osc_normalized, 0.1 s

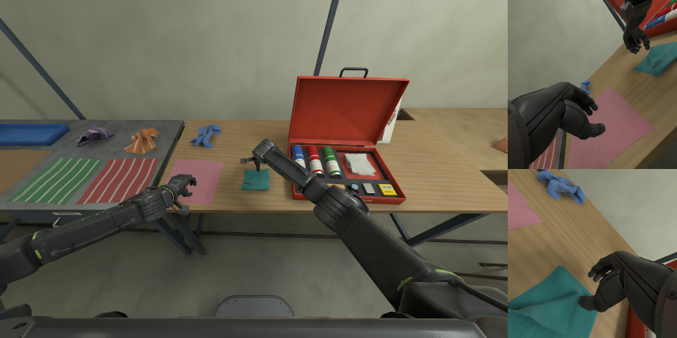R 659 -14 53, -1 0 -100, 99 11 -1, 36, tips 12 15 104, 18 64 105, 3 63 105, -11 64 102, -23 66 92. L 498 238 102, 34 -6 -94, -93 16 -34, 24, tips 13 -21 105, 18 -58 105, 3 -57 105, -10 -58 102, -23 -60 92. Base. Head 0 49. Camera 132 2 636, 66 0 -75, 0 -100 0

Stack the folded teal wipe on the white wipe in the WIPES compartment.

[-0.063, -0.022, 0.004, -0.013, 0.051, 0.071, 0.09, 0.000, 0.000, 0.000, 0.000, 0.000, 0.000, 0.000, 0.000, 0.000, 0.000, 0.000, 0.000, 0.000, 0.000, 0.000, 0.000, 0.000, 0.000, 0.000, 0.000, 0.000, 0.39, 0.000, 0.000, 0.000, 0.000, 0.000, 0.000, 0.000, 0.000, 0.000, 0.000, 0.000, 0.000, 0.000, 0.000, 0.000, 0.000, 0.000, 0.000, 0.000, 0.000]
